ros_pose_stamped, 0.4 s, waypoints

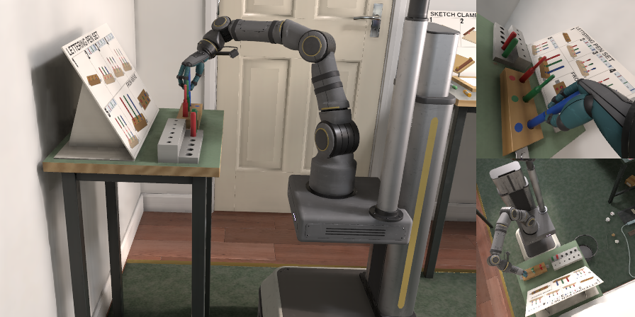R 491 -142 89, 17 15 -97, 72 66 23, 7, tips 11 29 104, 18 50 105, 3 49 105. Base. Camera 371 1404 472, -2 -93 -37, -100 1 4
pose: {position: {x: 0.4906, y: -0.1424, z: 0.0892}, orientation: {x: 0.400, y: 0.909, z: 0.105, w: 0.048}}
gripper: {position: 0.0072}
thumb: {thumb_x: 0.0109, thumb_y: 0.0294, thumb_z: 0.1037}
index: {index_x: 0.0178, index_y: 0.0497, index_z: 0.1047}
middle: {middle_x: 0.0028, middle_y: 0.0487, middle_z: 0.1052}
base: {forward: 0.0000, left: 0.0000, turn_left: 0.000}

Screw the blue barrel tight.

pose: {position: {x: 0.4892, y: -0.1438, z: 0.0795}, orientation: {x: 0.415, y: 0.902, z: 0.108, w: 0.052}}
gripper: {position: 0.0000}
thumb: {thumb_x: 0.0138, thumb_y: 0.0419, thumb_z: 0.1000}
index: {index_x: 0.0167, index_y: 0.0420, index_z: 0.1022}
middle: {middle_x: 0.0032, middle_y: 0.0452, middle_z: 0.1037}
